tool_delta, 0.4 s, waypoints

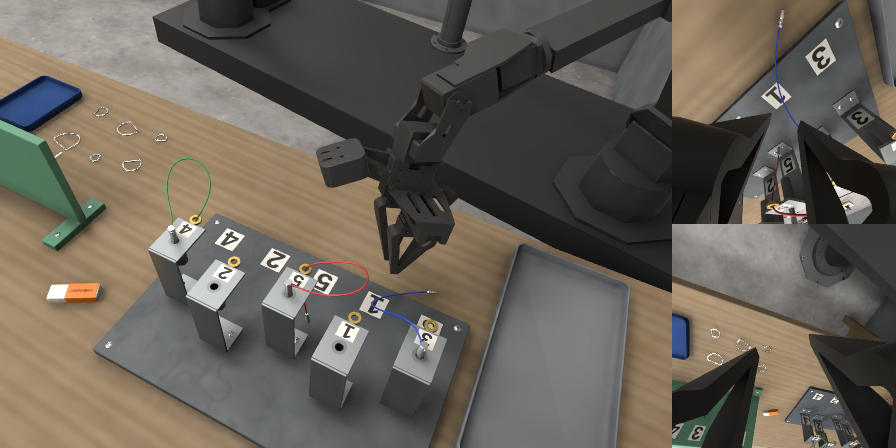R -221 357 789, 2 99 -16, 99 1 17, 46. L 95 461 338, -15 94 -30, 16 -27 -95, 25. Camera 1408, 5 76 65, 100 -6 0

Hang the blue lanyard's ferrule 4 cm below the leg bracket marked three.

R500500500500500500500 L528499522518519533500
